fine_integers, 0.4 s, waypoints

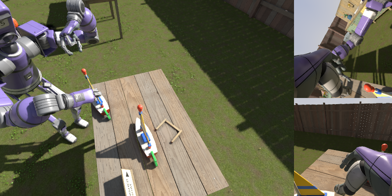R 640 -28 253, -29 47 -83, 72 68 13, 45, tips 15 17 124, 24 76 126, 6 77 125, -10 40 66. L 476 113 380, 44 -29 -85, 10 96 -28, 45, tips 15 -17 124, 24 -77 125, 6 -77 125, -10 -40 66. Base. Camera 1090 -319 812, -27 56 -79, 91 42 -1
63959,-2844,25264,-9969,-24294,-4627,4484,1503,1668,12430,2360,7646,12551,633,7658,12547,-994,4001,6560,47629,11341,37972,501,26473,-4085,4494,1511,-1684,12438,2359,-7675,12538,649,-7681,12532,-983,-4028,6571,0,0,0

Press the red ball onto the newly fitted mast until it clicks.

64017,-2864,25289,-10002,-24352,-4658,4459,1519,1728,12423,2357,7652,12548,629,7665,12543,-993,4000,6570,47352,11596,38892,499,26468,-4086,4509,1537,-1661,12445,2388,-7655,12549,620,-7655,12538,-981,-4029,6581,0,-3,1
